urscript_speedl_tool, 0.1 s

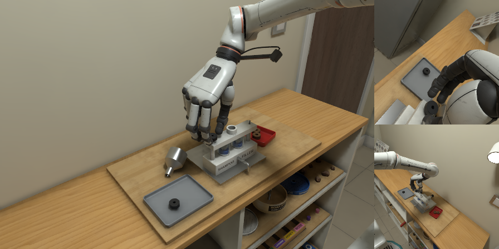R 51 424 650, -2 100 1, -70 0 -71, 34, tips 21 39 176, 34 94 178, 9 94 178, -14 57 94, -30 56 84. Base. Camera 577, -2 52 85, 100 4 0

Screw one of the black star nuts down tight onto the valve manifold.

speedl(in_tool([0.000, 0.000, 0.000, -0.04, -0.03, -1.00]), a=5)
rq_move(192)
set_thumb([0.000, 0.000, 0.000])
set_index([0.000, 0.000, 0.000])
set_middle([0.000, 0.000, 0.000])
set_ring([0.000, 0.000, 0.000])
set_little([0.000, 0.000, 0.000])
set_base([0.000, 0.000, 0.00])
